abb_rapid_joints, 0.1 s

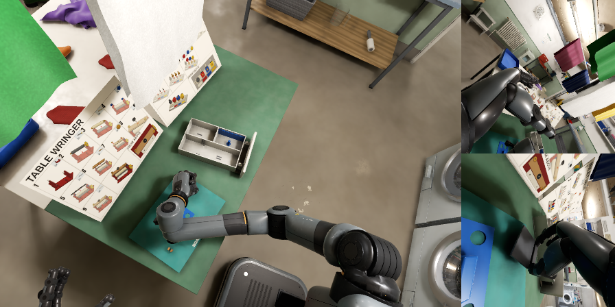R joints 23 17 -27 75 -27 -108 59, 539 -331 48, -41 -45 -79, 63 -77 11, 24, tips 16 19 123, 26 73 125, 6 45 63, -14 43 57. L joints 26 29 -7 97 -90 44 -130, 602 36 415, -2 -100 4, -99 2 11, 96, tips 17 13 122, 29 -106 124, 6 -107 125, -18 -107 121. Torso joints 675. Camera 415 -87 1000, 4 -40 -92, -93 -35 12
T_ROB_R: MoveAbsJ [22.9,16.9,-27.5,75.5,-26.9,-108.2,58.6], vmax, fine, tool0;
T_ROB_R: g_MoveTo 23.8;
T_ROB_R: Set_thumb [16.1,18.8,123.3];
T_ROB_R: Set_index [25.9,73.3,124.9];
T_ROB_R: Set_middle [5.6,45.0,63.2];
T_ROB_R: Set_ring [-13.5,42.6,56.6];
T_ROB_L: MoveAbsJ [26.3,28.9,-7.5,97.3,-90.3,44.3,-130.2], vmax, fine, tool0;
T_ROB_L: g_MoveTo 96.0;
T_ROB_L: Set_thumb [16.8,12.6,122.0];
T_ROB_L: Set_index [29.1,-105.9,123.5];
T_ROB_L: Set_middle [5.6,-106.9,124.6];
T_ROB_L: Set_ring [-18.0,-107.0,121.0];
Set_torso [674.6];

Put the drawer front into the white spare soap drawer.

T_ROB_R: MoveAbsJ [23.5,16.2,-27.4,73.9,-26.9,-108.4,59.7], vmax, fine, tool0;
T_ROB_R: g_MoveTo 9.2;
T_ROB_R: Set_thumb [18.1,25.8,122.3];
T_ROB_R: Set_index [24.9,66.3,123.9];
T_ROB_R: Set_middle [5.6,45.0,63.1];
T_ROB_R: Set_ring [-13.3,41.8,57.1];
